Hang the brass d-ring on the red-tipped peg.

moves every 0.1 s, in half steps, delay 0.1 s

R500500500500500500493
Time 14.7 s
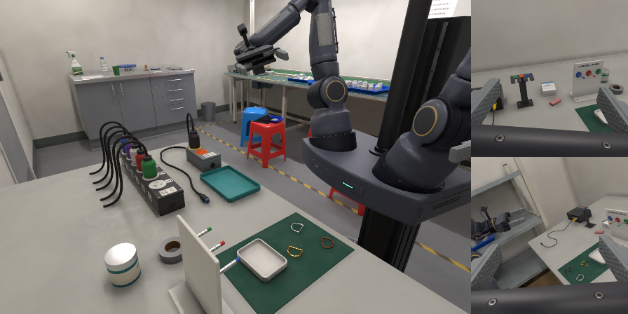C524 R518515431520507402406529483110e568466505 L578536314406507466467512593110e630463371

R503506487503500501500
R506518468507502501486 L501498502
R511534443512502501500
R513546421516504501490
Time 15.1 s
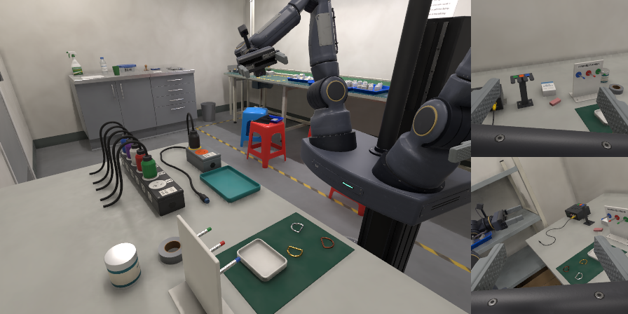C524 R518518426519510402406529485096e567466505 L578536314406507466467512594110e630463371

R516554409520504499500
R515556407522506500493
R514556409521506501500
R513556408522506502493
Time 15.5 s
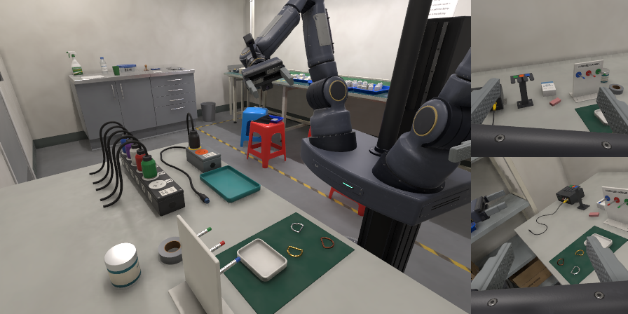C524 R521528410517522404405531490082e560467503 L578536314406507466467512593110e630463371

R514558409523506501500
R512560410524506503493
R512562410524508503500
R510562411524508503493
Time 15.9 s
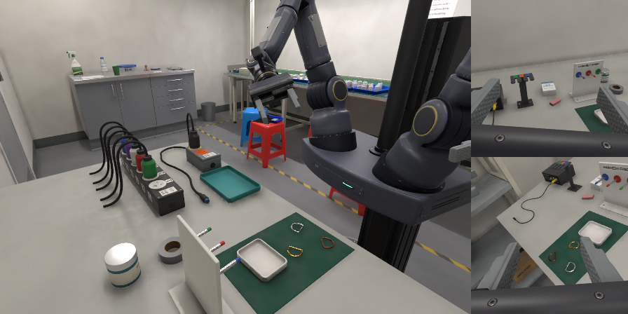C524 R523540391513537408405530499068e549468494 L578536314406507466467512593110e630463371

R511562413527510504500
R510564414529510503493
R510566418530510505500
R509570421531512507493
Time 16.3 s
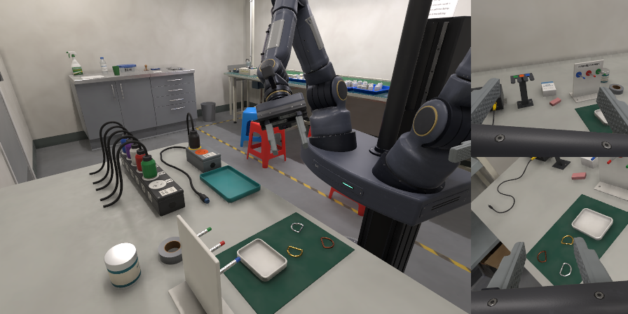C524 R526553372507554416404528510054e539470478 L578536314406507466466512593110e630463371

R508570424531514507500
R506570429532514506500
R503568440535514507500
R501564450534516509500
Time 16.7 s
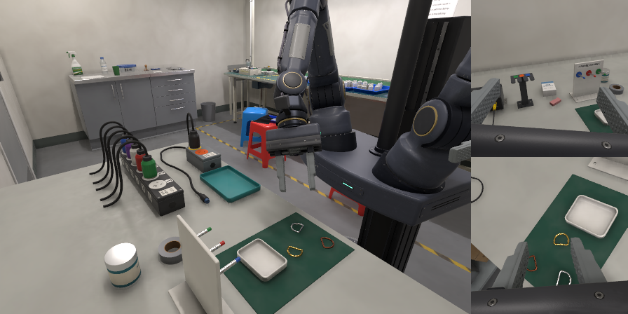C524 R527571354497574433405519525047e547472450 L578536314406507465466512593110e630463371

R498560461532518510500
R494556471532518510500
R494548483529516508500
R496536493522512507500
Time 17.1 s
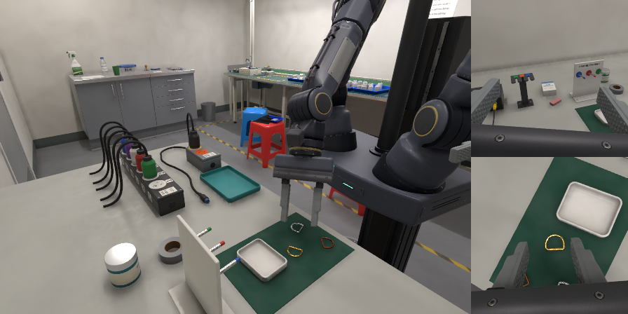C524 R527583346486587454408505539047e572482423 L578536314406507466466512593110e630463371

R496520500513508504500
hold
hold
hold
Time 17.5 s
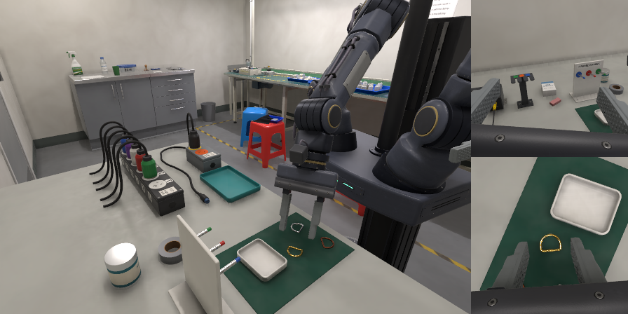C524 R526587346482591462410500544047e581490415 L578536314406507466467512594110e630463371

hold
hold
R504498503
hold
R502498504
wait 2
R497512499
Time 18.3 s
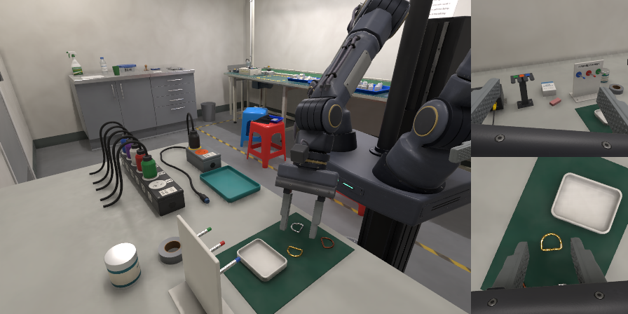C524 R526587346482590462410500544047e581489415 L578536314406507466467512594110e630463371

R496528497
R495538494
R496540493
R498532496
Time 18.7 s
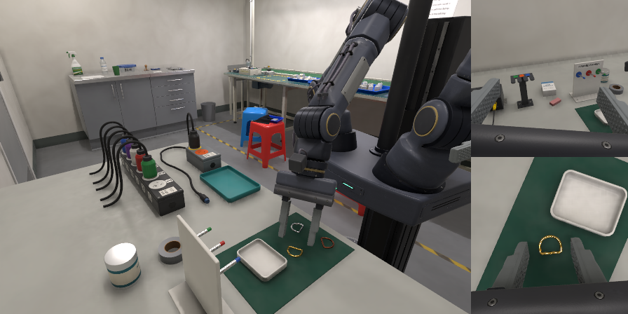C524 R526591345482591462410500544047e579492413 L578536314406507466467512594110e630463371

R499520498
R500512500
R501506502
hold
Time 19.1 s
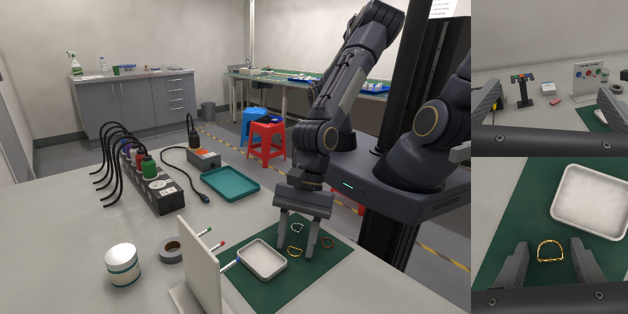C524 R525597344482591462410500544047e577495411 L578536314406507466467512594110e630463371

hold
R501500502500498500472
hold
hold
hold
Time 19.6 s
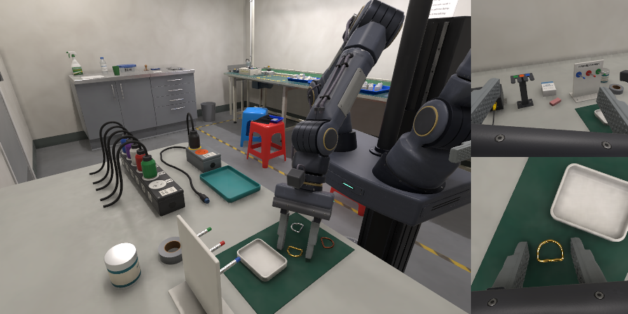C524 R525598344482590461410500543047e577495411 L578536314406507466467512594110e630463371

hold
hold
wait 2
R499486503498502501500
R496472502496502505500
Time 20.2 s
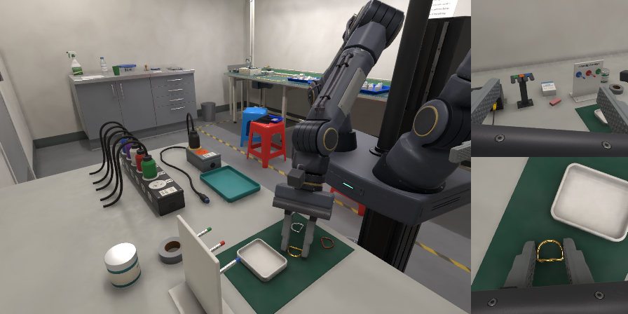C524 R525598344482590462410500543031e577495411 L578536314406507466467512594110e630463371

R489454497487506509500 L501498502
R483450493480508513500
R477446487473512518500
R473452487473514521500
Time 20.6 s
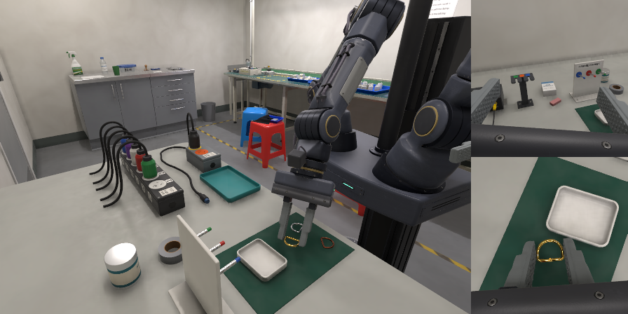C524 R523590343475586455411499546031e578490414 L578536313406507466467512594110e630463371

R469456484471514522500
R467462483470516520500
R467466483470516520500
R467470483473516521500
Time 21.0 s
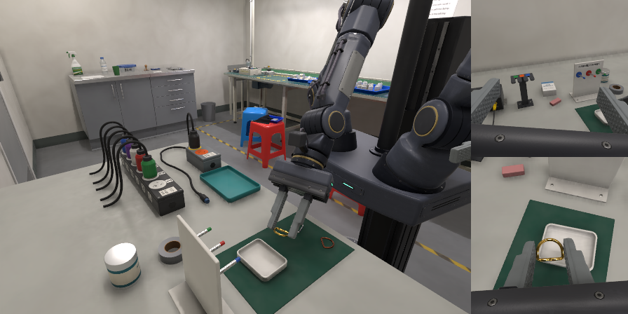C524 R517581339458570442417497556031e574486419 L578536313406507466467512594110e630463371

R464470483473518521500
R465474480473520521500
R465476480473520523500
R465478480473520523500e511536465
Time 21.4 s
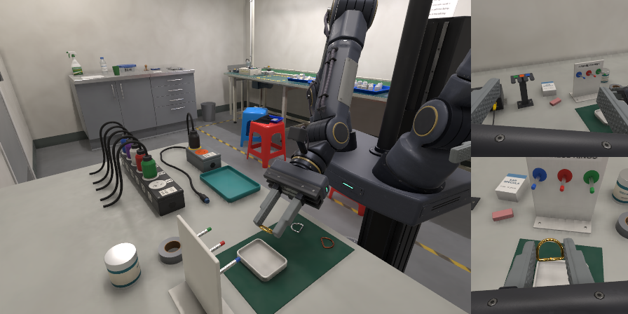C524 R509576335441551437426497567031e566487419 L578536313406507466467512594110e630463371

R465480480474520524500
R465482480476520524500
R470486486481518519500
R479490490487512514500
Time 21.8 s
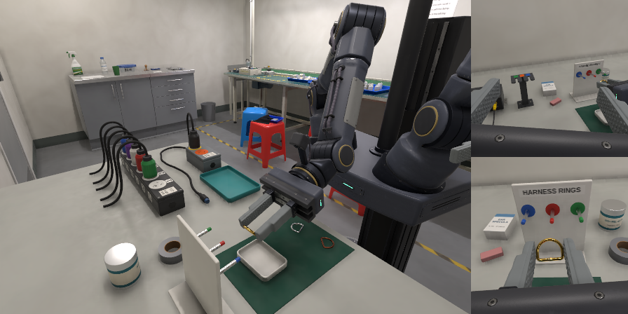C524 R501571330424526440438499578031e568495411 L578536313406507466467512594110e630463371

R491494496493506508500
hold
hold
hold
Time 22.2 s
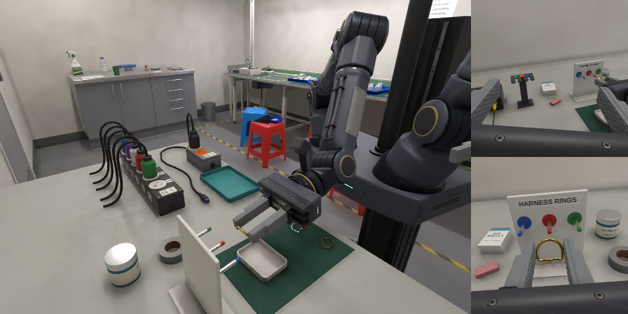C524 R499571329421520442441500581031e569500408 L578536313406507466467512594110e630463371

R494498497
R487498493
R481498490
R480498488
R477498487
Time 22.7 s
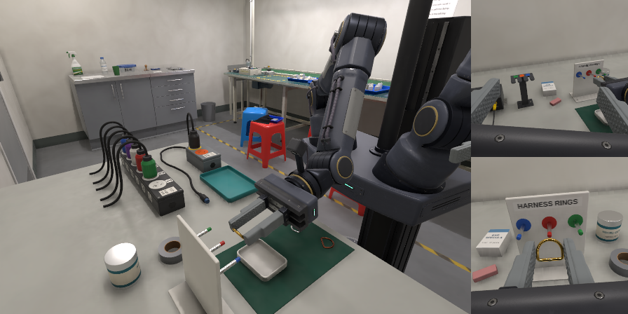C524 R497571327421520442441500581031e567501407 L578536313406507466467512594110e630463371

R477500487
R476502483e490520489
R474504480
R473504482
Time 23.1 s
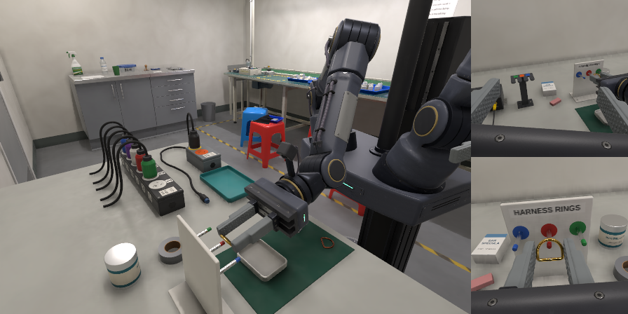C524 R492571324421520442441500581031e564504406 L578536313406507466467512594110e630463371

R474504484
R479504486
R486506489
R491504496
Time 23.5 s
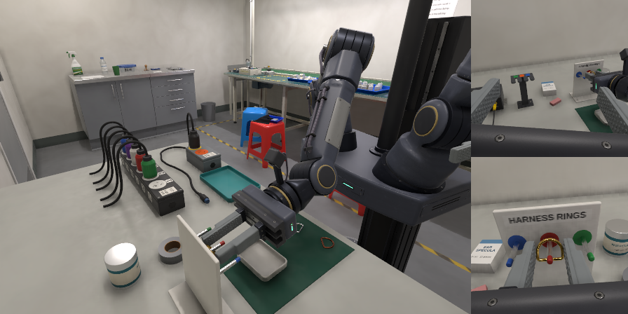C524 R486572319421520442441500581031e561508404 L578536313406507466467512594110e630463371

R496502500
hold
R501500502
hold
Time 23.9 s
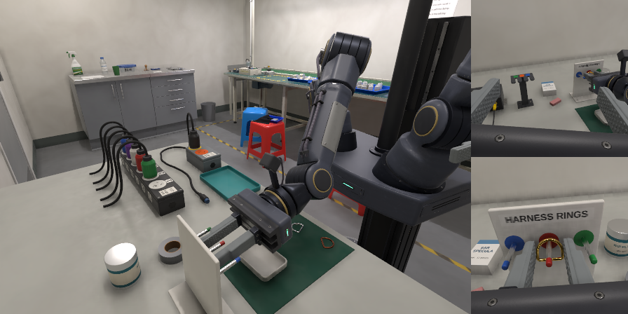C524 R485573319421520442441500581031e560510404 L578536313406507466467512594110e630463371

hold
R501498502500500500510
R501498502500500500509
hold
hold
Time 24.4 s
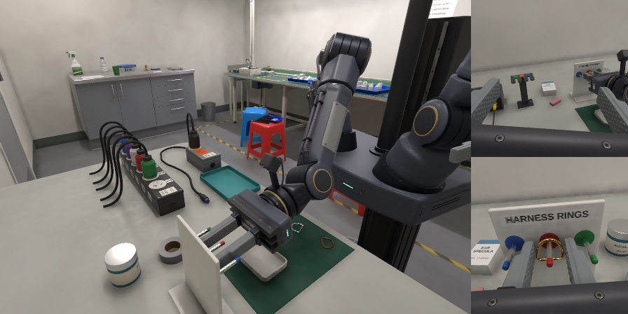C524 R485574318421520442441500581040e560510404 L578536313406507466467512594110e630463371

R503498505
R515494512
R531490525500500500530
R554484540502500495500e539452518 L502498504
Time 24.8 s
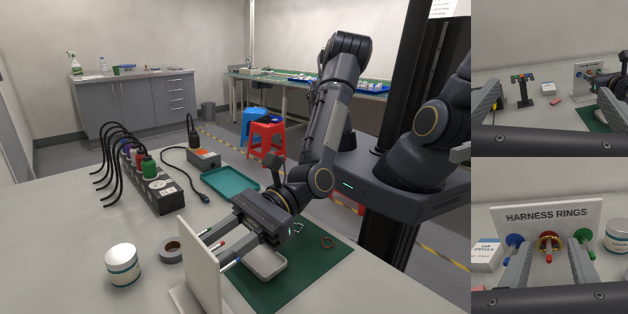C524 R487573320421520442441499581040e560509404 L578536313406507466467512594110e630463371

R572478553506500490500
R580470560513502482500
R579468561518502477500
R563470548514500479500
